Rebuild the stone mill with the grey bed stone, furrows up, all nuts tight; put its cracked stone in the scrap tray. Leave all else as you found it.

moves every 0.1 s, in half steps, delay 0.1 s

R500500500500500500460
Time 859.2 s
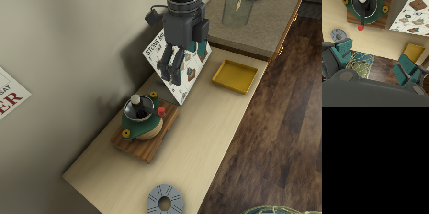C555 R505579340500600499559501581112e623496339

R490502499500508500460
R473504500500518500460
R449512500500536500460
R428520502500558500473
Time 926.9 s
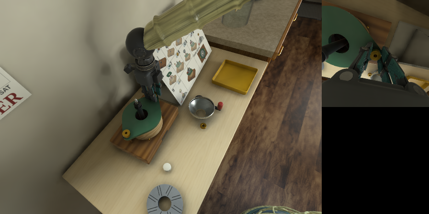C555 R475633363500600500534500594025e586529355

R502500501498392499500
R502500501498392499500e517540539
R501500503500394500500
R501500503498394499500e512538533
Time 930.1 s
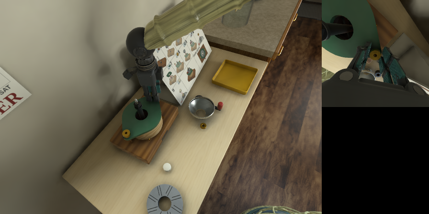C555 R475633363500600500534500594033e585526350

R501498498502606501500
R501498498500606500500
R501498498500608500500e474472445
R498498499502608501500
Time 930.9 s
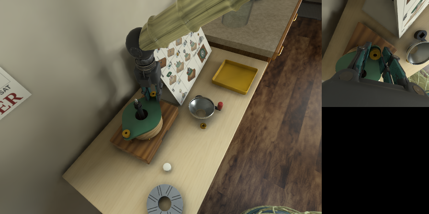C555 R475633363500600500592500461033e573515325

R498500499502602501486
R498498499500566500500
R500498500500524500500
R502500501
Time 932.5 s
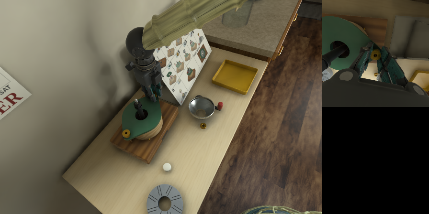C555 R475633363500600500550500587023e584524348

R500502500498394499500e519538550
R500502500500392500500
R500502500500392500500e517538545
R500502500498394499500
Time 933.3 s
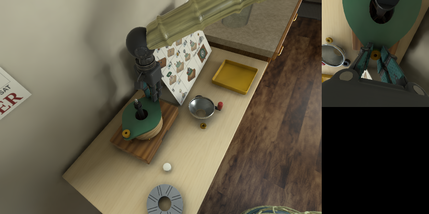C555 R476633363500600500411499546023e591539365

R500502500500476500500
hold
hold
R500502500500500500510
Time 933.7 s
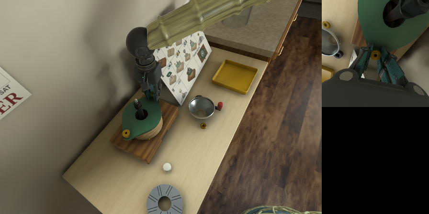C555 R476633363499600500407499536023e591540366

hold
hold
R501498498500502500500
R501498498500522500500
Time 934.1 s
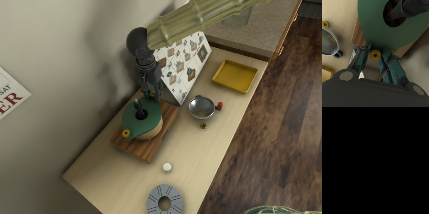C555 R476633363500600500407499536033e591540366

R499498497500564500500e492484485
R499498497500594500500
R501500498500606500500
R501500498500608500500e486464466
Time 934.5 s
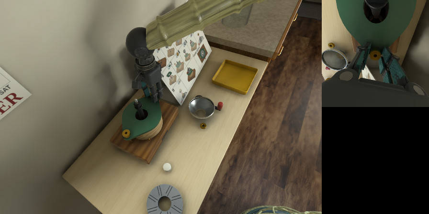C555 R475633363500600500446500584033e589535361

R500498500500606500500
R500500500502606501500e485466462
R501498498502608501500
R501498498500608500500
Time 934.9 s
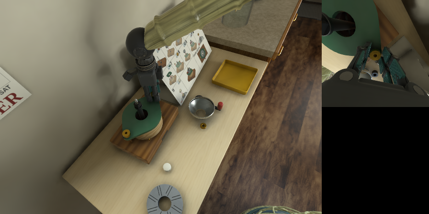C555 R476633363500600500524500597033e585527352

R498498499500606500500e479468453
R500500500502606501500
R500500500502606501500e477472448
R501498498500608500500
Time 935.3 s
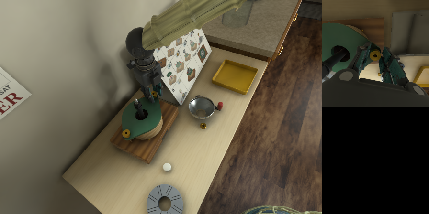C555 R475633363500600500587500549033e580520341

R501498498500608500500
R500500500502606501500e471478440
R498498499502606501500
R501498498500606500500
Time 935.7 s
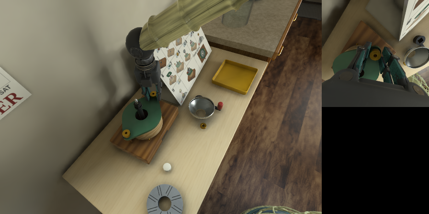C555 R475633363500600500595500470033e574516328

R501498498502606501500e468488437
R499498497502586501486
R500500500500544500500
R500500500500512500500
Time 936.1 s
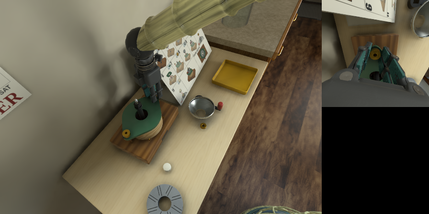C555 R475632363500600500562500422024e569514318

hold
R501502498500478500500
R501502498500436500495
R501502498500404500500
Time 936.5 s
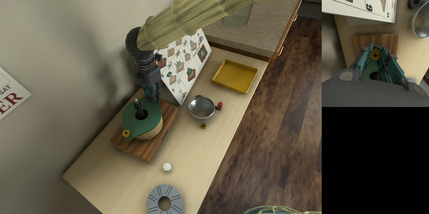C555 R475632363500600501577500436023e571514321

R500502500498392499500e534514570
R500502500498390499500
R500502500498390499500e534524570
R501502498498392499500
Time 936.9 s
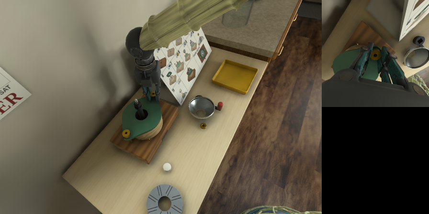C555 R475632363500600501599500512023e578517334

R501502498498392499500
R501502498499390497500e526534563
R500502500499390497500
R500502500498392499500
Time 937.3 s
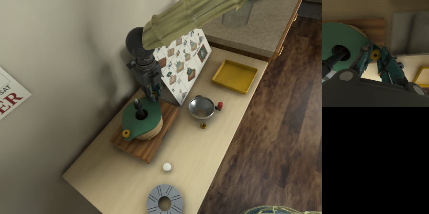C555 R475632363500600500560500580023e583523347

R500502500498390499500e521538553
R500502500498390499500
R500502500498392499500e519540546
R500502500500392500500
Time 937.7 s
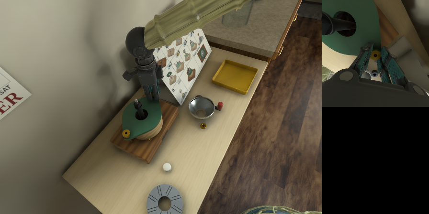C555 R476632363500600500482500598023e588531357

R500502500498390499500e516542541
R500502500498390499500
R500502500500392500500e512540535
R500502500500412500500
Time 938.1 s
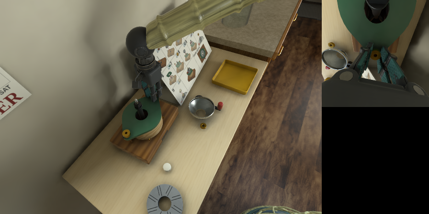C555 R476632363500600501416499555023e591539365

R500502500498454499500
hold
hold
R500502500501498498510
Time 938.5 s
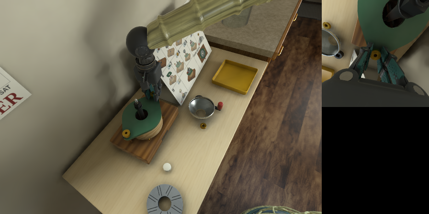C555 R476632363500600500407500537023e591541366

hold
R500500500500500500500
hold
R501498498500506500500
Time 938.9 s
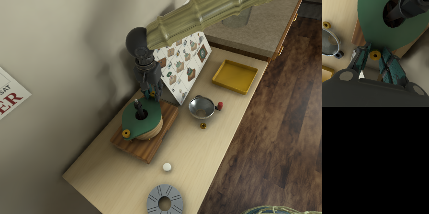C555 R476633363500600500407500537033e591541366

R499500497500540500500
R498500499500582500500e494476481
R499498497502602501500
R501498498502606501500e489466469
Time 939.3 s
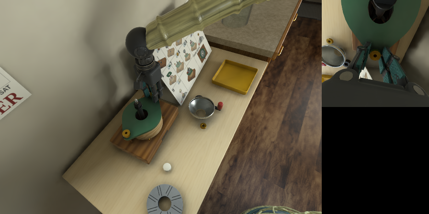C555 R476633363500600500437500578033e589536362

R501498498499608502500
R500500500499608502500
R500498500500608500500e482464458
R499498497500606500500
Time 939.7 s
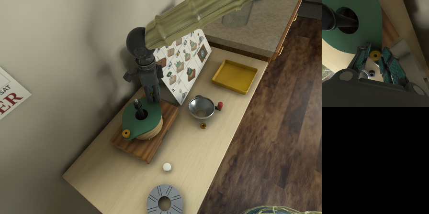C555 R475633363500600500514500599033e586528354

R500498500502606501500e481468454
R500500500502606501500
R501498498500608500500
R501498498500608500500e475470448
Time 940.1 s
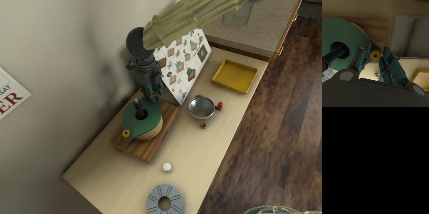C555 R475633363500600500582500558033e582521343

R500498500502606501500
R500500500500606500500
R501500498500606500500e470482442
R501498498502606501500
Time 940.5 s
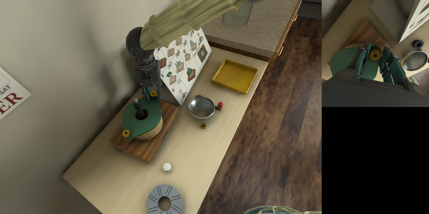C555 R475633362500600500598500480033e576516330

R500500500502606501500
R498498499500602500486e469490441
R500498500500566500500
R502500501500524500500
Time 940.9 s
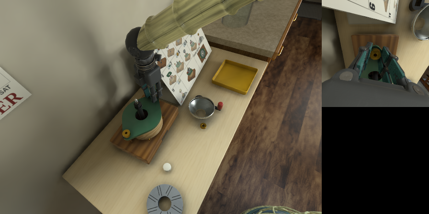C555 R475632362500600500563500422024e570514319

hold
R501500498500494500500
R501500498500458500494
R501500498501416498500e528508551
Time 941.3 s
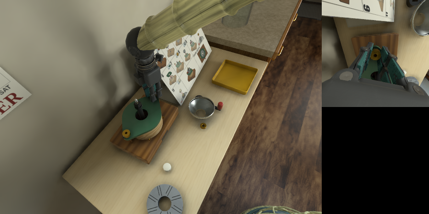C555 R475632363500600500571500430023e571514320

R501500498500396500500
R500500500498392499500
R501500498498392499500e533522567
R501500498498392499500
